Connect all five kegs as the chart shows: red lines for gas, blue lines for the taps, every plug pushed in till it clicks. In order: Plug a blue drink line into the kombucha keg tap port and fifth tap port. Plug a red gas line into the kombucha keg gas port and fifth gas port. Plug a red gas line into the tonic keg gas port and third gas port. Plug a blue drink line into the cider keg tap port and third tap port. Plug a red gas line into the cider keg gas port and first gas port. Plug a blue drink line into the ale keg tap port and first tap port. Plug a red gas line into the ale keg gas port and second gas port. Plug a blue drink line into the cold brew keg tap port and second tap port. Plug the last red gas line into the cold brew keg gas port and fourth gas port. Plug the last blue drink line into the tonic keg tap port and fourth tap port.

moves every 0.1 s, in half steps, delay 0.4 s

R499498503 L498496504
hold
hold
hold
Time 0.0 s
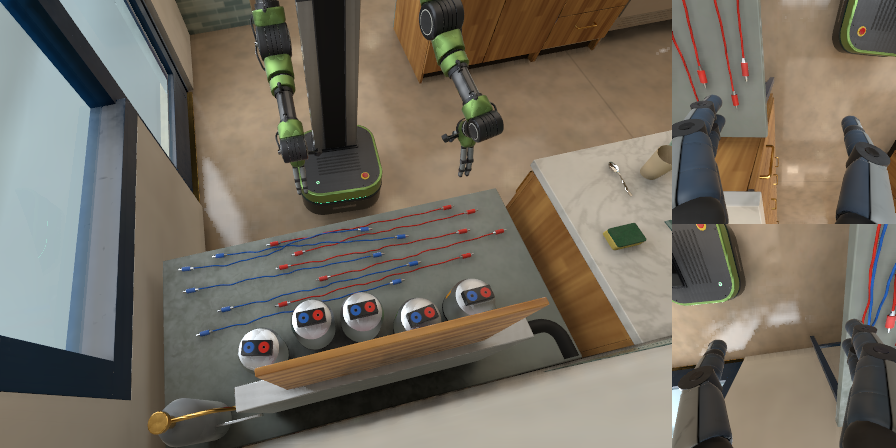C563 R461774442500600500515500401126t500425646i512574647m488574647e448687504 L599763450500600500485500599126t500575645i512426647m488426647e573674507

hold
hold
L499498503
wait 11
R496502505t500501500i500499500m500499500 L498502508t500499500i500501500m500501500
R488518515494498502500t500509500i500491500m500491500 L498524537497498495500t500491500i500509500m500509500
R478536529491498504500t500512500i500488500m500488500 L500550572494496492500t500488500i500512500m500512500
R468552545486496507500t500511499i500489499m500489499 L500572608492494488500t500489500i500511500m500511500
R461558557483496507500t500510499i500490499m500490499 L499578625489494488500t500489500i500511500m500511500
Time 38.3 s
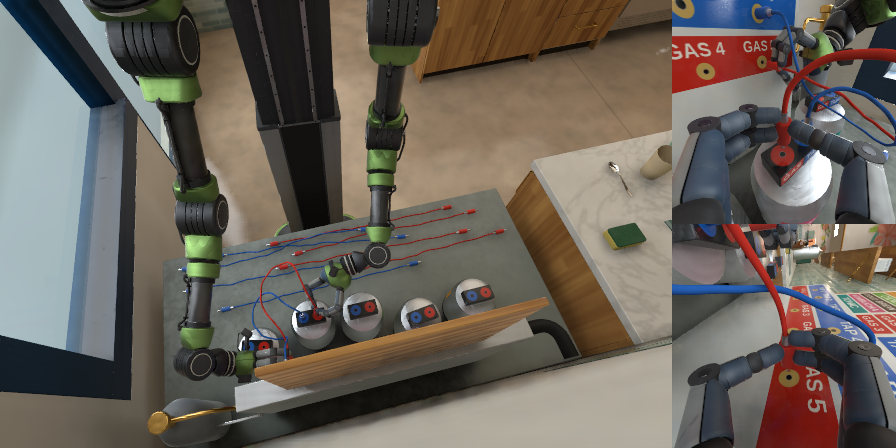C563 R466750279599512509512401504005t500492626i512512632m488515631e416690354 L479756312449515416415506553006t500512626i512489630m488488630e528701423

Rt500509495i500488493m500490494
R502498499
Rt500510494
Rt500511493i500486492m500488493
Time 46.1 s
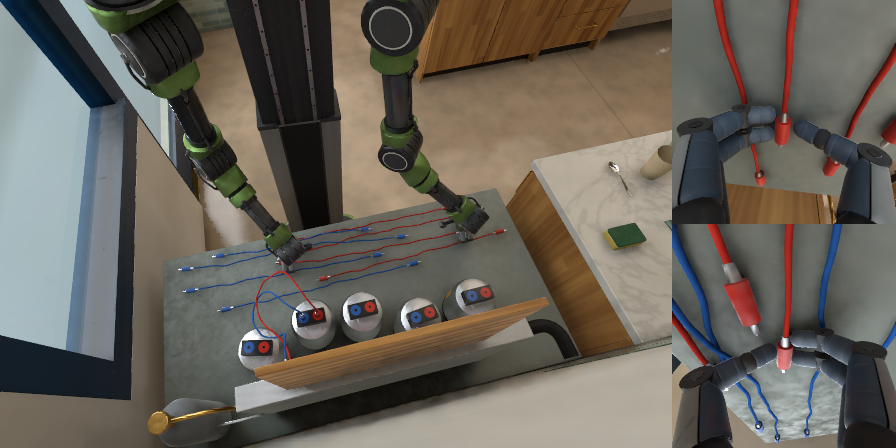C563 R447812371484598490520493402011t500486629i512514631m488514631e411701405 L607812399520598497481507598015t500517629i512485630m488484631e539700409

Rt500517488i500486492m500485491 Lt500492495i500505496m500507496
Lt500485491i500510494m500512494
Rt500516490m500486492 Lt500484489i500512493m500513493
Lt500485490m500513493
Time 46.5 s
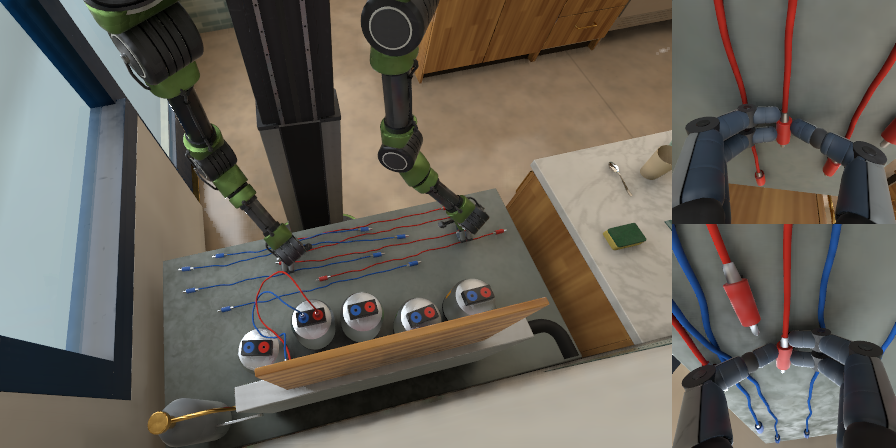C563 R447812371484598490520493402008t500487628i512512630m488512631e411701405 L607812399520598497481507598011t500515629i512489631m488486631e539700409

Lt500486491i500511494
Lt500490495i500508496m500510496
hold
hold
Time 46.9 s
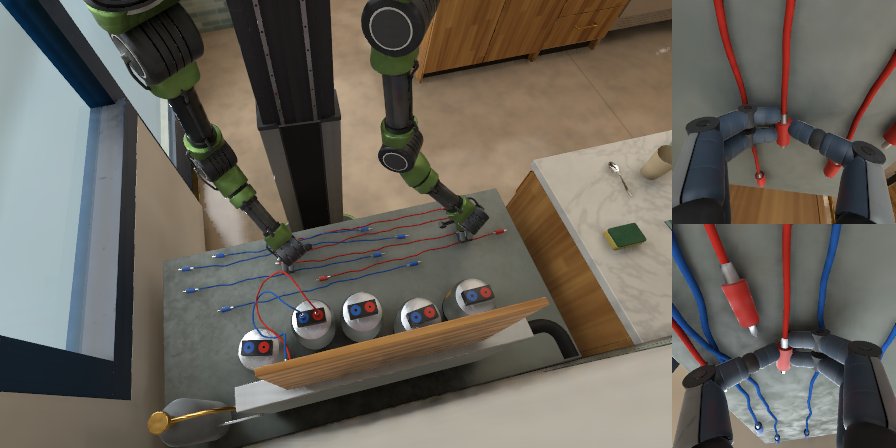C563 R447812371484598490520493402007t500488627i512512630m488512630e411701405 L607812399520598497481507598007t500512627i512489629m488487630e539700409

Lt500488493i500510495m500511494
Lt500487492
Lt500488493
Lt500489493i500509495
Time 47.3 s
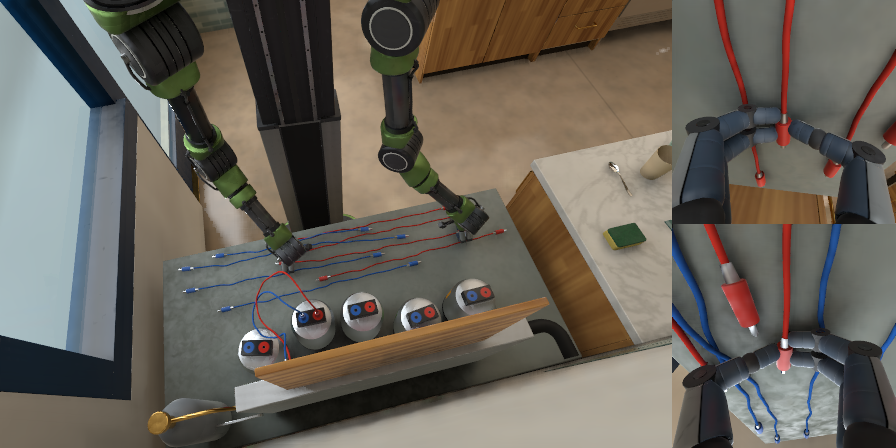C563 R447812371484598490520493402007t500488627i512511630m488512630e411701405 L607812399520598497481507598007t500512627i512489630m488487630e539700409

Lt500488492i500511494
Lt500486491i500512494m500513493
Lt500490494i500509495m500510495
Li500509496
Lt500488493i500510495m500511494
Lt500487492i500511494m500512493
Lt500485490i500513493m500514492
Lt500487492i500511494m500512493
Lt500489494i500510495m500511495
hold
Lt500487492i500511494m500512493
Lt500485490i500512493m500514492
Li500513493
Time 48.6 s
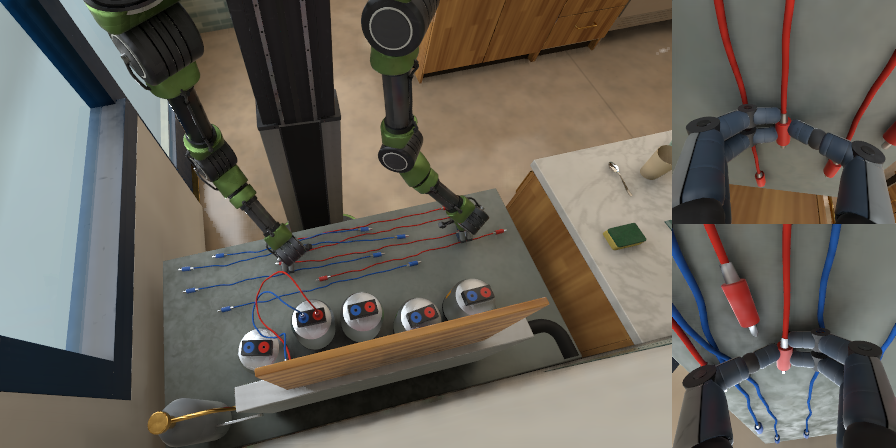C563 R447812371484598490520493402007t500488627i512511630m488512630e411701405 L607812399520598497481507598007t500512627i512489630m488487630e539700409

hold
hold
hold
hold
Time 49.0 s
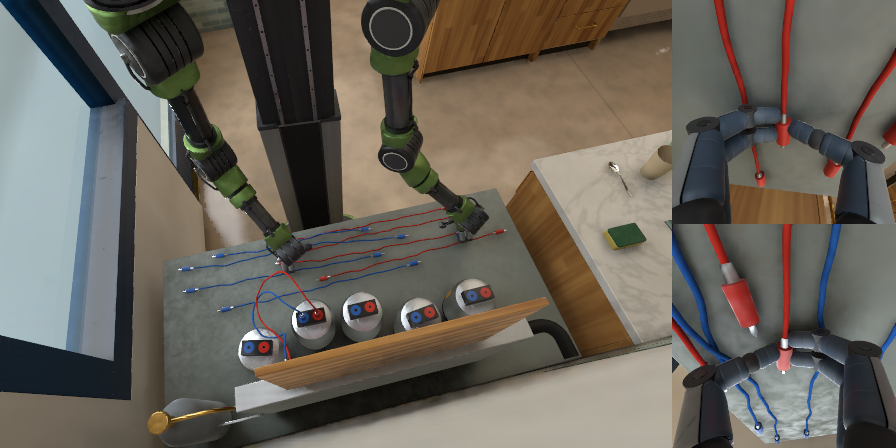C563 R447812371484598490520493402007t500488627i512511630m488512630e411701405 L607812399520598497481507598007t500512627i512489630m488487630e539700409

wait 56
R493466497498504497500 L484466491496504501500
R486434493497508492500 L464434478491510501500
R462422482502516484500t500514492i500488494m500487493 L440422461491520501500t500489493i500510494m500511494
R435434474506522477500t500514491i500487493m500486492 L423432446492528503500
R419446465510526472500t500515490 L416446436492532503500t500486491i500512493m500513493
R419450458506528469500 L416452431493534504500t500485490m500514492
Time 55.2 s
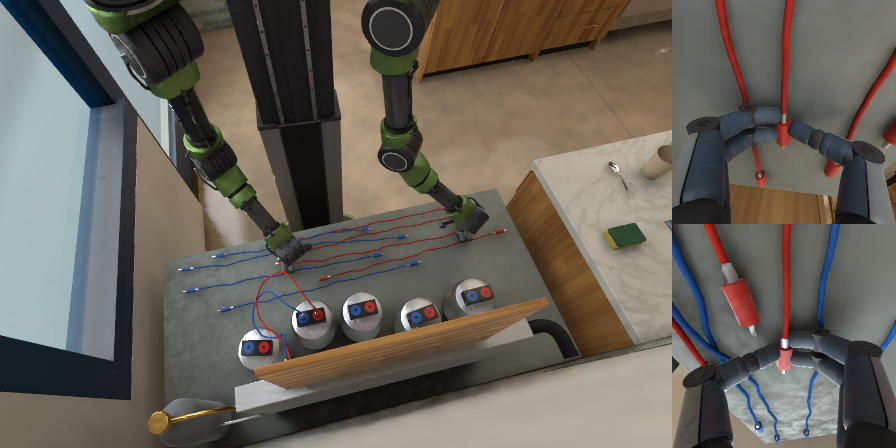C563 R446810371485598489519492402007t500488627i512512630m488512630e408700409 L606810398519598495482508598007t500512627i512489630m488487630e533701412

R423448450503528469500 L415454430492536506500
R432444437496528464500 L410448423493540507500
R438438426489530462500 L403440416491544508500
R453434416478528459500 L400434408490548507500
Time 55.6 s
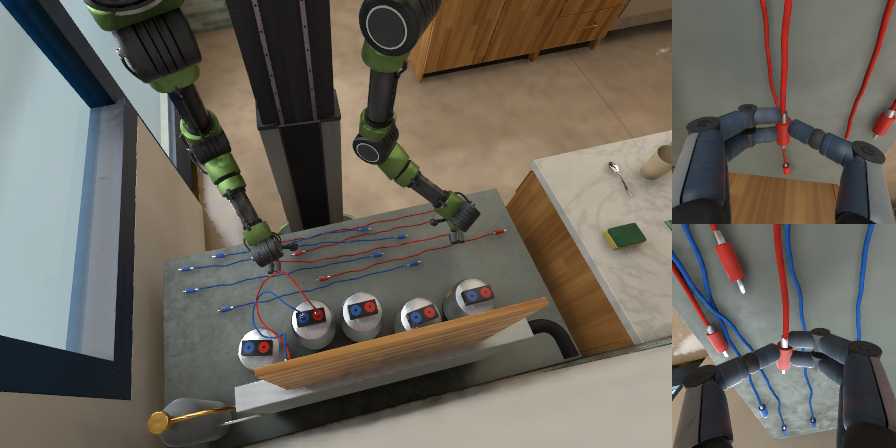C563 R436798366499600495505495400007t500488627i512512630m488512631e411698421 L592798388517598488498512599007t500512627i512489630m488487630e519700420

R469432410472526461500 L398432405490550507500
R487432408467524462500 L400432403490550507500
R497430406466524460500t500513492i500488493m500488493 L403430401488550508500
R506428405468522459500t500511494i500490495m500489495 L405430400488552508500
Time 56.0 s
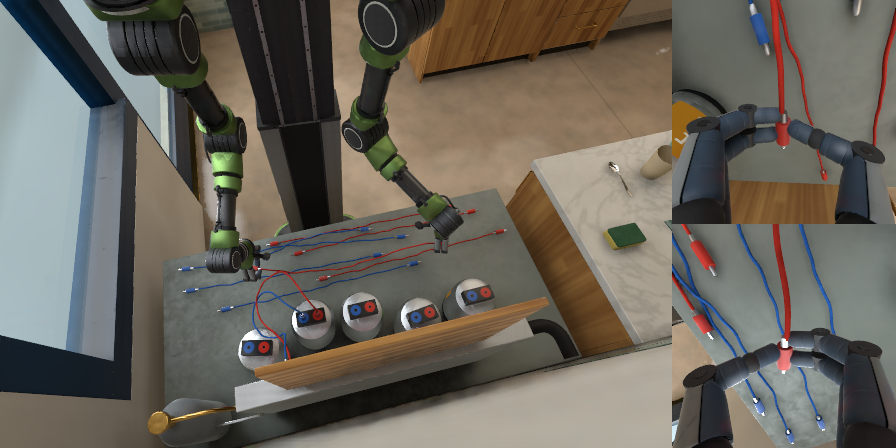C563 R425788354521597490485493401007t500488627i512512630m488512631e422698420 L576788374510598481522516596007t500512627i512489630m488487630e515699430

R511426401467520457500 L405430397489552509500
R517424402468520456500 L406432395491552508500
R522426403469518453500t500512493m500489494 L408434391490552507500
R529428403472518451500t500513492i500488494m500487493 L409438388490554507500
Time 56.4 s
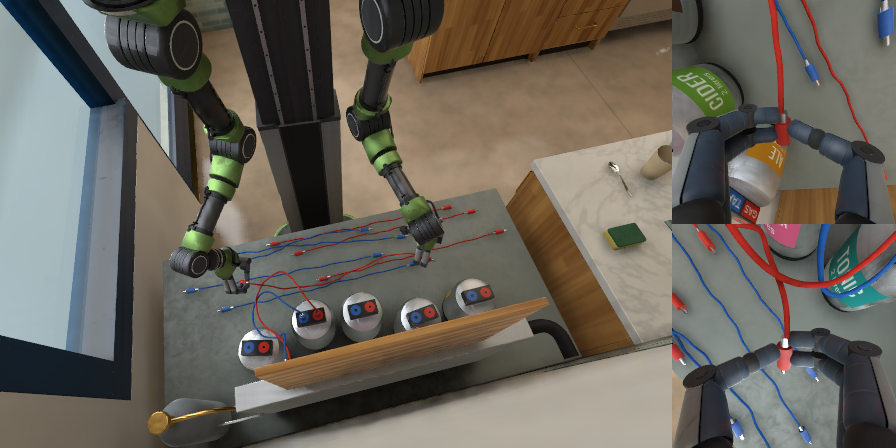C563 R423775337541586468467481407007t500488627i512512630m488512631e425699414 L559776357500597474549523584007t500512627i512489630m488487630e521699434

R538432405472516451500t500515490i500487492m500486491 L409442385491554508500
R547438408474516450500t500516489m500485491 L411444384491554508500
R554442408474516450500i500487492 L411446384491552508500
R558450413475516452500 L415450386490552507500
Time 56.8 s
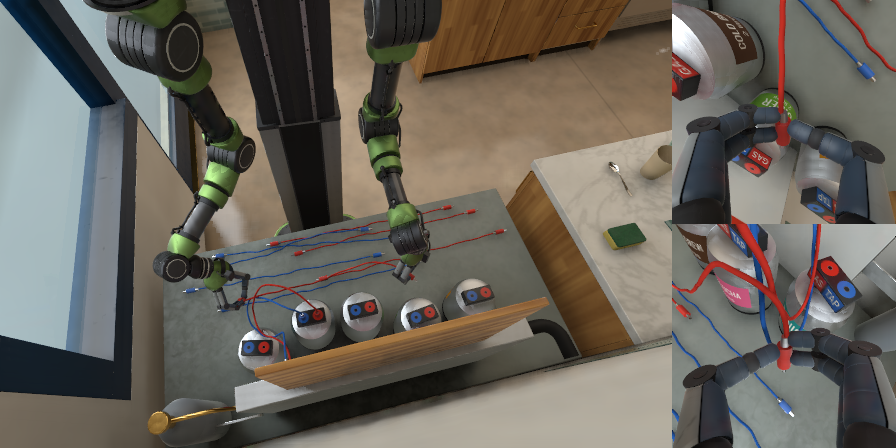C563 R427762319556564448451475416007t500488628i512512630m488512631e423700407 L542764338488595471572529564007t500512627i512489630m488487630e526700426

R559460420476516453500 L419452388490548507500
R547486440483514463500 L442470402493538504500
R531516463489508476500 L469488417495524503500
R516526484495504489500 L491502446
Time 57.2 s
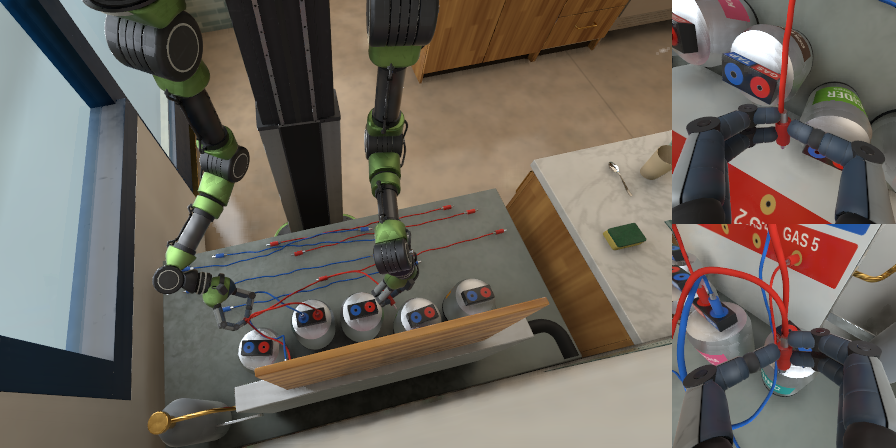C563 R436750301566536434436480426007t500488627i512511630m488512631e419701400 L526754317474593473587534536007t500512627i512489630m488487630e528701410

Rt500515491m500486492 L499502474
Rt500511494i500490495m500489494 Lt500488493i500511494m500512494
Lt500490495i500509495m500510495
hold
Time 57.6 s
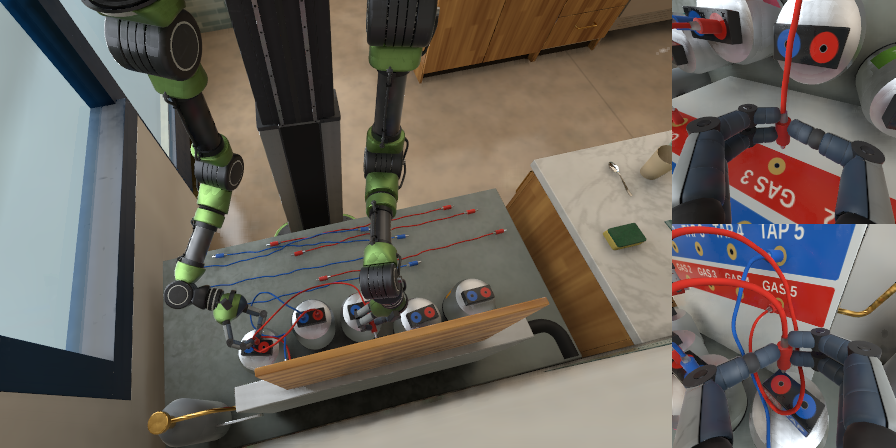C563 R443748290566516427428487432007t500488627i512511630m488512631e417701394 L516750299467591476591537515007t500512627i512489630m488487630e526699395

Lt500490494
R501500502
hold
hold
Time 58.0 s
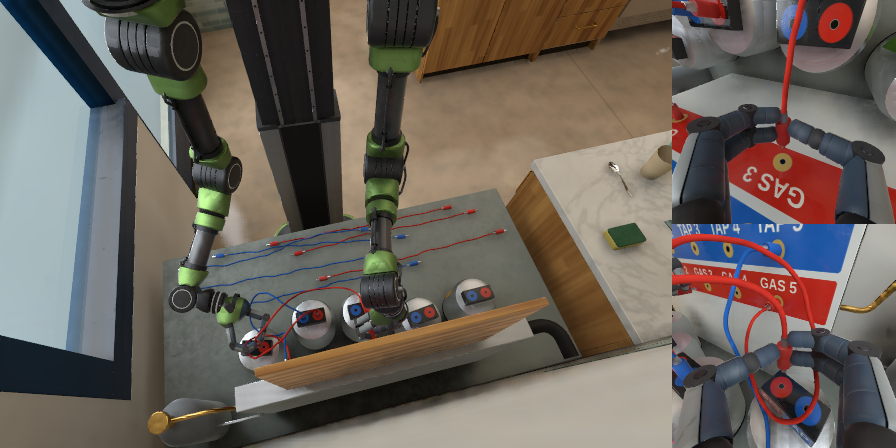C563 R444749290566515426427487433007t500488628i512511631m488512631e417701394 L516750297466591476591538514007t500512628i512489630m488487631e526699395

hold
R502498503 L502498506
R502498503
R502498503
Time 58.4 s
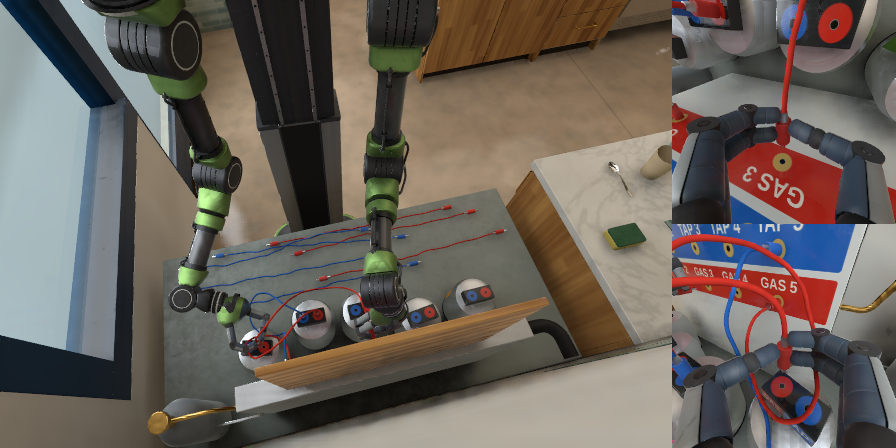C563 R444750290566515426427487433007t500488628i512511631m488512631e417701394 L516751297466591476591538514007t500512628i512489630m488487631e526699394

hold
hold
R499512503 L504498488501500502500
R499524503502500499500 L505498475503502501500
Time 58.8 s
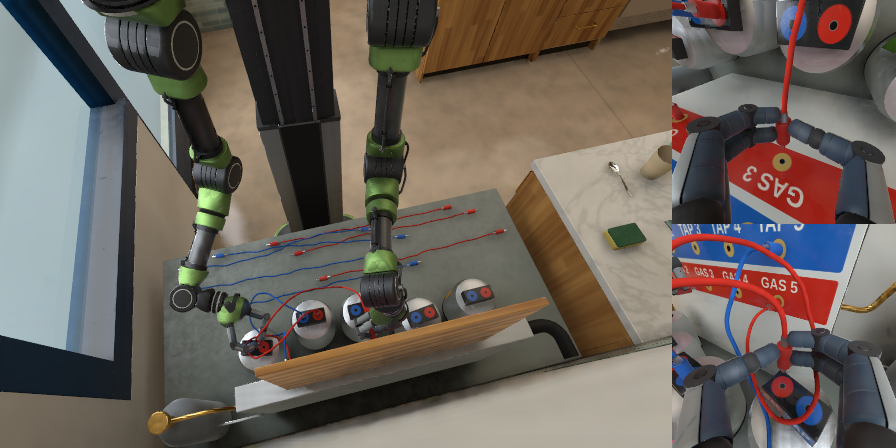C563 R444749290566515426427487433007t500488628i512511631m488512631e417701394 L517750298466591475591538514007t500512628i512489630m488487631e526699395

R499534503 L508496466
R500534500 L507498464
R501530502 L508498468
R501524502 L506498477
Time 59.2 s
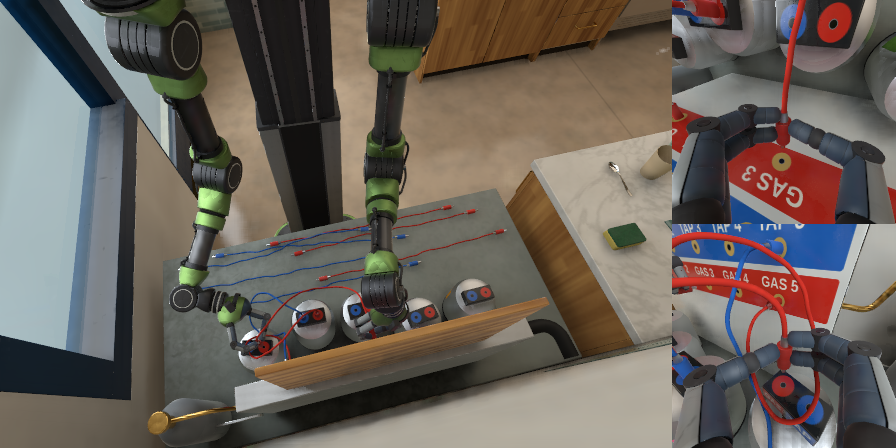C563 R444751291566515426427488432007t500488628i512511631m488512631e417701393 L517750296466591476591538514007t500512628i512489630m488487631e526699393

hold
L503498498
hold
hold
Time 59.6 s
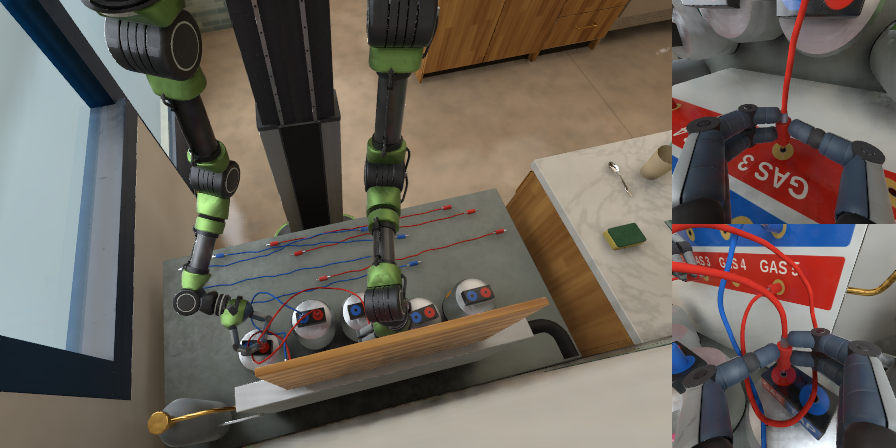C563 R444757290566515426427488432007t500488628i512511631m488512631e416701390 L518750290466591477591538514007t500512628i512489630m488487631e526697386

R501500502t500512493i500490494
Rt500511493
R501502502 L502498499t500488493i500510495m500512494
R501506502 L501498494t500486491i500512493m500513493
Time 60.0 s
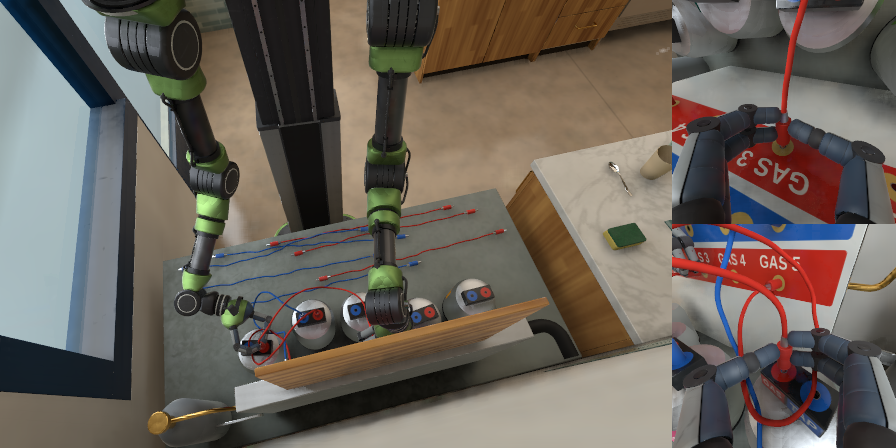C563 R444758290566515426427488432007t500488628i512511631m488512631e416701389 L518750289466591477591538514007t500512628i512489630m488487631e526697386

R501512502t500512493 L502500489t500485490i500513493m500514492
R502514503t500514492i500488494m500487493 L504500485i500513492
R502516503t500515490i500487492m500486492 L506498484
R503514501t500516489 L506498487
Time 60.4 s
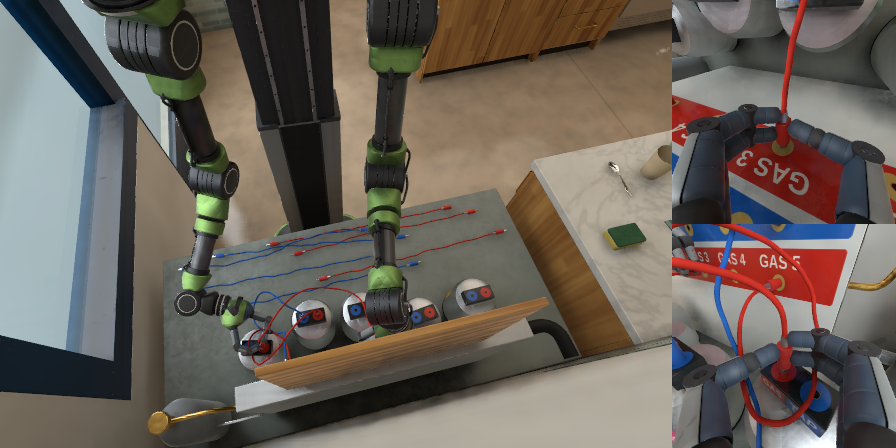C563 R444758290566515426427488432007t500488628i512511631m488512631e416701389 L518750289466591477591538514007t500512627i512489630m488487631e526697385

R503514501m500485491 L504498485
R503516501t500515490 L506498484
R503516501 L505498482
hold
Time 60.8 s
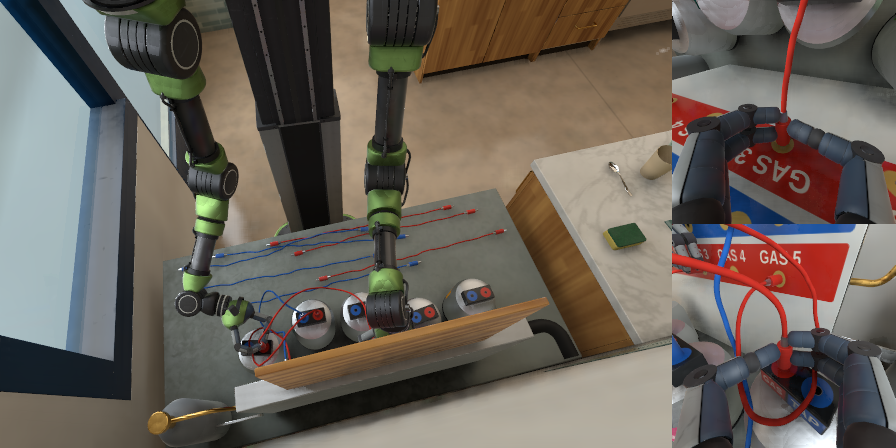C563 R444760291566515426427488432007t500488627i512511630m488512631e415700388 L519750288466591477591538514007t500512627i512489630m488487631e526696384

hold
hold
R502508503
hold
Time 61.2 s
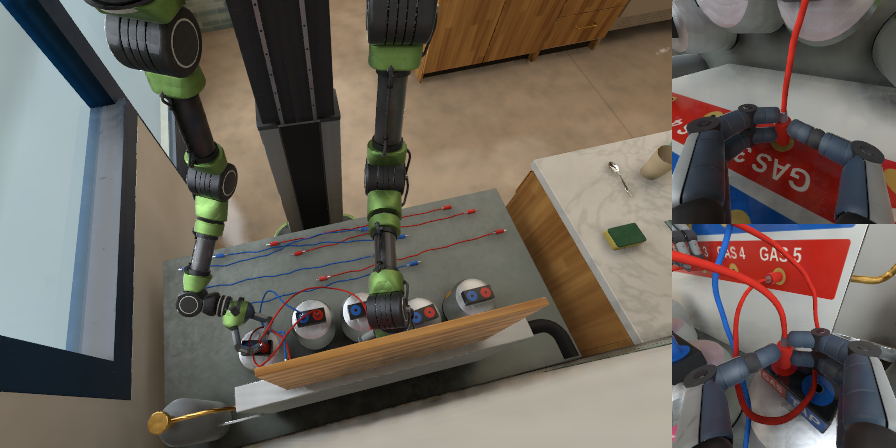C563 R444761290566515426427488432007t500488627i512511630m488512631e415700386 L519750286466591477592538514007t500512627i512489630m488487631e526696382

hold
R502506503m500486492 L503498493t500486491i500513493
R502502503t500508494i500493495m500492494 L501498497t500492495i500507495m500508495
Rt500497500i500503499m500502498 L502498499t500503500i500497499m500499498
R499500506t500490502i500509500m500508500 L502496499t500510502i500491500m500492500
R484490520t500489503i500509501m500508501 L507482503t500511502i500490500m500492500
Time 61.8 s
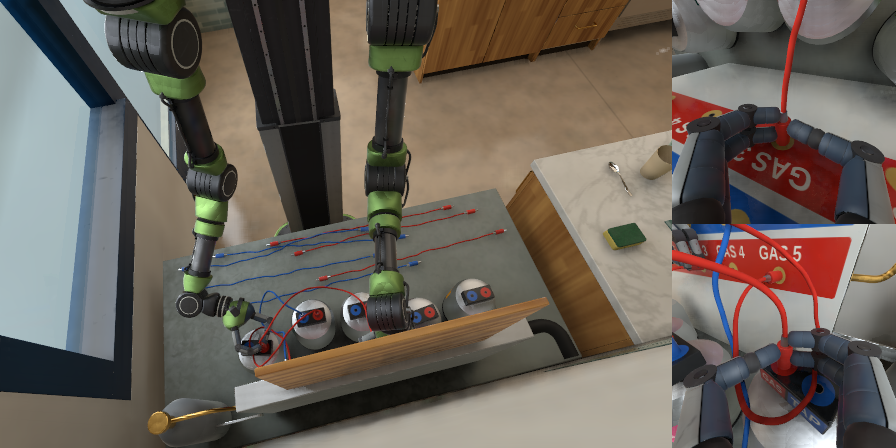C563 R444761290566515426427488432007t500488627i512511630m488512631e415700387 L519750286466591477592538514007t500512627i512489630m488487631e526696382

R469476537i500508501m500508501 L513466508t500509503i500491501m500493501
R460466548t500497501i500503500m500504500 L516458516t500503501i500496500m500497500
R457462555m500501500 L514462517i500499500
R456460553m500499500 L509476511i500501500
